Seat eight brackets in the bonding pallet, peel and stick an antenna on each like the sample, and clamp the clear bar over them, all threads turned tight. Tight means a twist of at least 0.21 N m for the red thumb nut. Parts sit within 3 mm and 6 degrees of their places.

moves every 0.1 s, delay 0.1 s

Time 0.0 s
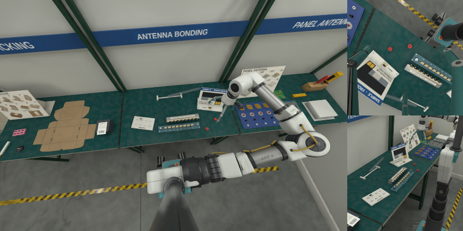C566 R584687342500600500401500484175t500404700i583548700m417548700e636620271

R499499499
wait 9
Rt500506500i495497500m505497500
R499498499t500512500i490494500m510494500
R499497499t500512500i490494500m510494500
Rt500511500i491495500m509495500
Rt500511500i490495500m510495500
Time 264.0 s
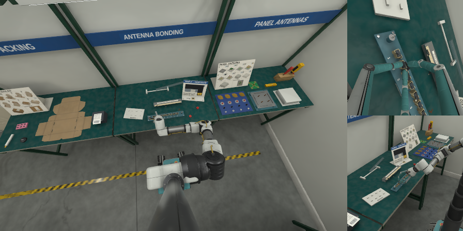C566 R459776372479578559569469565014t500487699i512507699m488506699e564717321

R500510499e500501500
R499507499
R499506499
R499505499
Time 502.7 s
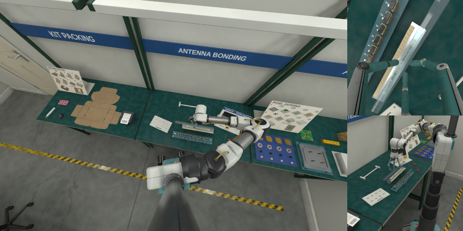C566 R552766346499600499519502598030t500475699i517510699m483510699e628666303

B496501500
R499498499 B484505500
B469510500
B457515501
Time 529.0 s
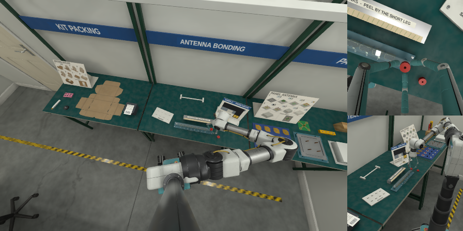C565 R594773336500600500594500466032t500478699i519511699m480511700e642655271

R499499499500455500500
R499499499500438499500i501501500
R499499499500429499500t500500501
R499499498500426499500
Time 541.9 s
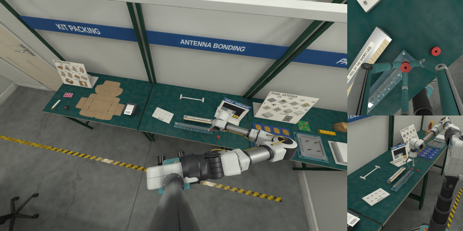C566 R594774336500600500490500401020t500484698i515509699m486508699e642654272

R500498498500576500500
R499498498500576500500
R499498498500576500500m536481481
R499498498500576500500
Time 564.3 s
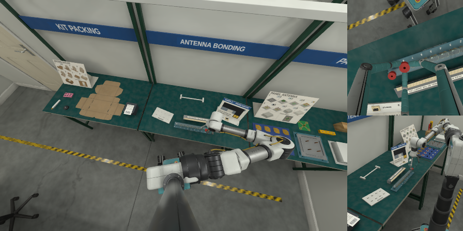C565 R577763331500600500446500584023t500482699i514508699m483509700e641658274

R460496511500456500500i495495498
R460497512500456500500
R460498511500455500500
R460499512500455500500
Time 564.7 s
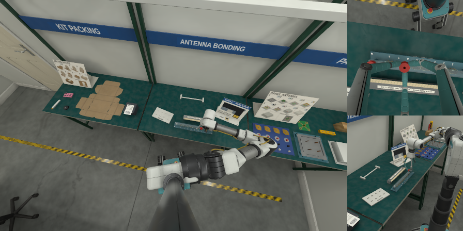C565 R565762335500600500414500550023t500481699i515508699m484509700e637677278

R460499511500455500500
R460499511501456500500
R461499511501456500500
R461500511501456500500
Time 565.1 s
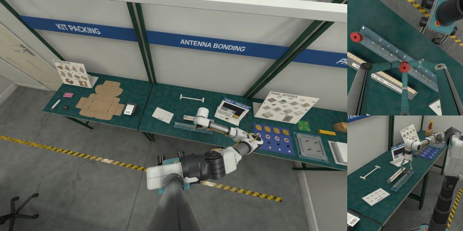C566 R553762338500600500400500504023t500481699i515507699m484509700e629691286

R460500511500456500500
R460501511500456500500
R460501511500456500500
R461502511500455500500
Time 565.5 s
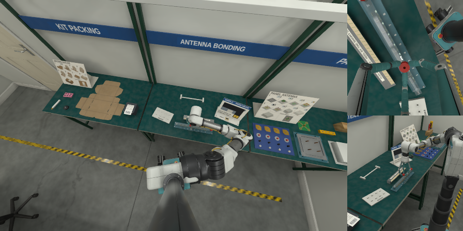C566 R541763342500600500409500458023t500481699i515507699m484509700e620699295

R461502511501455500500
R461503511501455500500
R461503511501456500500
R461504511500456500500
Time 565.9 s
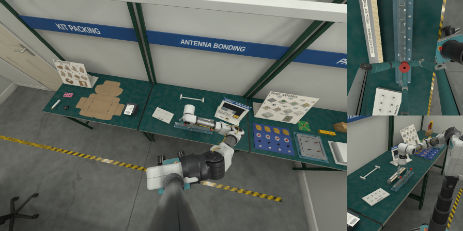C566 R529764346500600500439500421023t500481699i515507699m484509700e611703304

R461504511500456500500
R461504511500456500500
R462505511500457501500
R468509509500464501500i495497498m506495497
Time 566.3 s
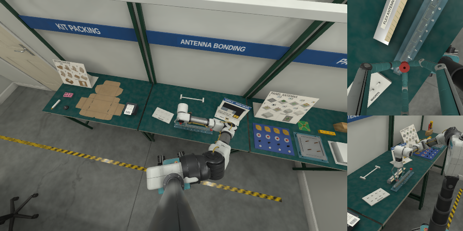C566 R517766349500600500482500402023t500481699i515507699m484509700e601705313

R476514506501473501500
R486513503501484500500
hold
hold
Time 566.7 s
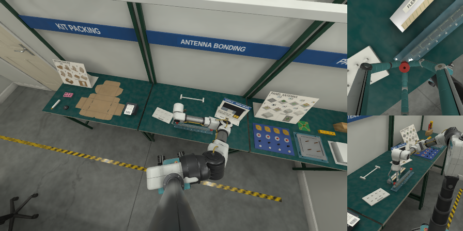C566 R510770352500600500511500401023t500481699i515508699m484508699e595705317

hold
hold
R498501498
R498503499
R498504499499500500500
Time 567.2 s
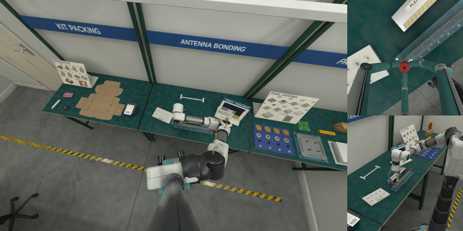C566 R510770352500600500513500401023t500481699i515508699m484508699e594705317

R499505499
R499505499
R499505498
hold
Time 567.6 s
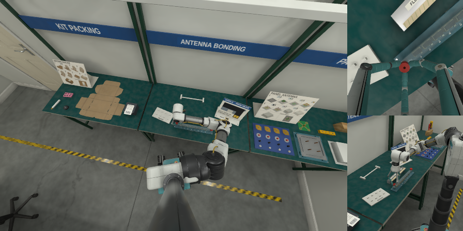C566 R510772352500600499513499401023t500481699i515508699m484508699e594706317

hold
R499500499
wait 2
R499499499500521500500t500506499i493495498m506495498
R499499499500543500500t500507498i492494497m507494497
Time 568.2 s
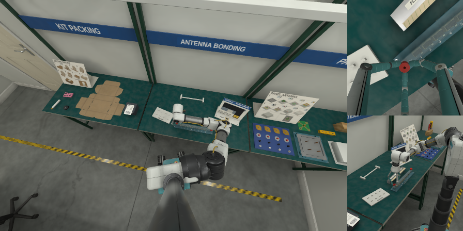C566 R510773352500600499513500401023t500481699i515508699m484508699e594706317

R499499499500562500500m508493497
R499499499500570499500t500508498i491495497
R499499499500572499500t500506499i492496498m506494498
R499499499500573499500t500505499i494497498m505495498e495513491
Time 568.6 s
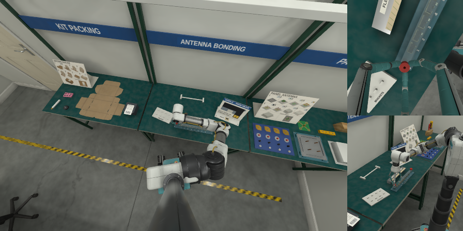C566 R510773352499600499461499408022t500482699i515507699m484509699e592711314

R500499499500573499500e497509493
R500499499500573499500e500503497
R500500499500573500500m505494498e502500498
R500500499500573500500e502500498
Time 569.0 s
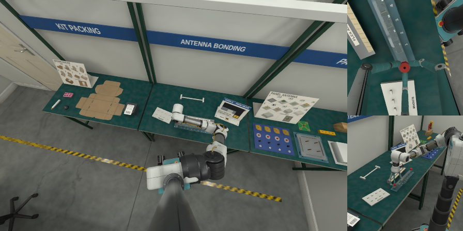C566 R510773352500600499407500462023t500482699i515508699m484509699e590715312

R500499499500573500500t500506498i493495498m507493498e503497500
R500499499500573499500t500507498i492494497m508492497e502500499
R500499499500573499500i491494497e502498500
R500499499500573499500e503498500
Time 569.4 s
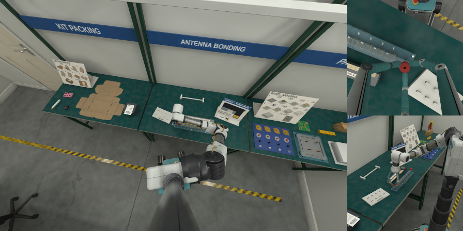C566 R510773352500600500408500539022t500482699i515508699m484509699e591715312

R500499499500573500500m508491497e502500499
R501499498500573500500e502500499
R501499498500573500500e501503497
R500499498500573500500e502499499
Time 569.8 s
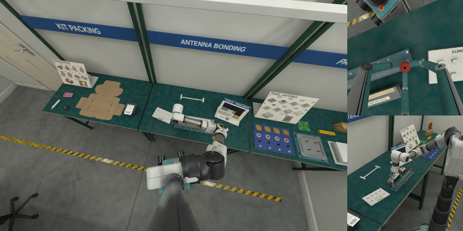C566 R510773352500600500462500592022t500483699i515508699m484509699e591715312

R500499498500573500500e501500499
R500499498500573500500e502498500
R500499498500573500500e502498501
R500499497500573500500e501501499
